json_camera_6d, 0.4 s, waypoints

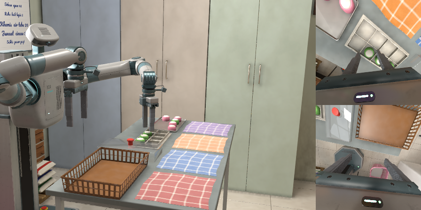R -328 58 1453, -2 98 21, -20 20 -96, 128. L -50 115 1882, -2 98 20, 50 19 -85, 62. Base. Camera 569, 2 -98 -21
{"right": {"position": [-0.328, 0.058, 1.453], "rotation": [0.979, 0.060, -0.195, -0.203, 0.204, -0.957], "gripper": 0.128}, "left": {"position": [-0.050, 0.115, 1.882], "rotation": [0.867, -0.087, 0.491, 0.499, 0.186, -0.847], "gripper": 0.062}, "base": [0.000, 0.000, 0.000]}

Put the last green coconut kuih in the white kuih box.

{"right": {"position": [-0.327, 0.058, 1.453], "rotation": [0.979, 0.060, -0.195, -0.203, 0.203, -0.958], "gripper": 0.128}, "left": {"position": [0.025, 0.078, 2.010], "rotation": [0.867, -0.092, 0.490, 0.498, 0.189, -0.846], "gripper": 0.062}, "base": [0.000, 0.000, 0.000]}
